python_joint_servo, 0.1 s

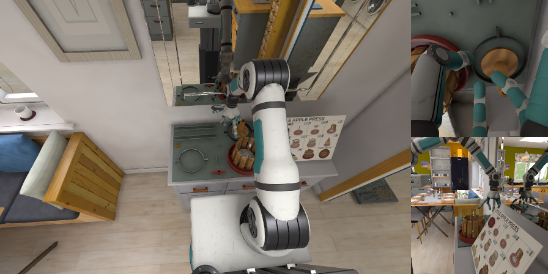R joints 2 55 85 -2 41 63, 657 -24 185, -2 -2 -100, 45 -89 1, 36, tips 0 -26 147, 112 -37 130, 15 21 147, -15 21 146, -113 -37 129. Torso joints 929. Base. Camera 14 180 1017, 55 -5 -83, -9 -100 0
arm.servo_j([0.033, 0.954, 1.489, -0.034, 0.716, 1.094])
arm.gripper.move(0.036)
arm.move_thumb(0.000, -0.026, 0.147)
arm.move_index(0.112, -0.037, 0.130)
arm.move_middle(0.015, 0.021, 0.147)
arm.move_ring(-0.015, 0.021, 0.146)
arm.move_little(-0.113, -0.037, 0.129)
torso.move(0.929)
base.move(0.000, 0.000, 0.000)

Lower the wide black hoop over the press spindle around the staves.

arm.servo_j([0.026, 1.046, 1.351, -0.017, 0.755, 0.738])
arm.move_middle(0.015, 0.021, 0.146)
arm.move_ring(-0.016, 0.022, 0.146)
arm.move_little(-0.112, -0.037, 0.129)
